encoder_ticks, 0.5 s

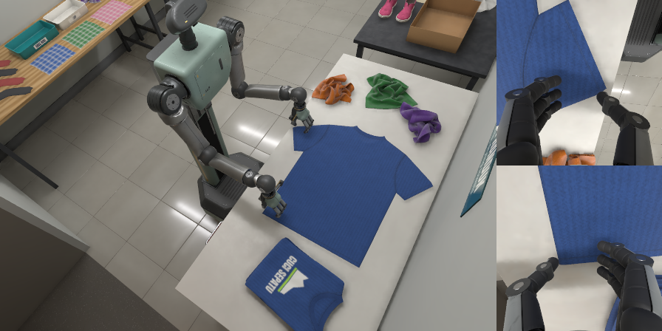R joints 15 -1 5 91 -5 -104 1, 553 -254 856, 4 1 -100, 100 -2 4, 60, tips 0 -42 145, 23 36 146, 0 36 146, -23 36 146. L joints -4 -5 6 114 -13 -107 6, 437 239 855, 5 0 -100, -100 0 -5, 55, tips 0 37 145, 23 -36 146, 0 -36 146, -23 -36 146. Torso joints 833. Base. Camera 971 -744 2266, -39 38 -84, 83 54 -14
2217,2040,2100,3086,1993,867,2065,60,0,-42,145,23,36,146,0,36,146,-23,36,146,2003,1994,2121,3340,1897,833,2111,55,0,37,145,23,-36,146,0,-36,146,-23,-36,146,833,0,0,2048

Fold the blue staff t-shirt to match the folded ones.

2220,2044,2101,3044,1994,888,2064,55,0,-38,145,23,35,146,0,35,146,-23,35,146,2007,2000,2121,3299,1898,848,2111,56,0,38,145,23,-36,147,0,-36,147,-23,-36,147,833,0,0,2048
